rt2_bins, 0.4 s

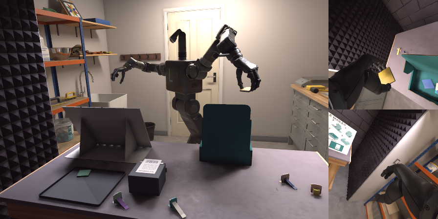R 425 -298 1204, 41 11 -91, 87 24 42, 57, tips 15 10 124, 24 83 126, 7 83 125, -10 40 67, -21 39 59. L 170 787 1244, -18 5 -98, 5 -100 -6, 45, tips 15 -13 124, 23 -73 125, 6 -73 125, -10 -43 56, -22 -42 50. Base. Camera 1011 1492 1414, -48 -84 -24, -87 50 -4

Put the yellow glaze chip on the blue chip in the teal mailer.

0 128 128 128 128 128 128 102 128 128 128 128 128 128 128 128 128 128 128 128 128 128 128 137 119 84 125 117 108 175 128 128 128 128 128 128 128 128 128 128 128 128 128 128 128 128 128 128
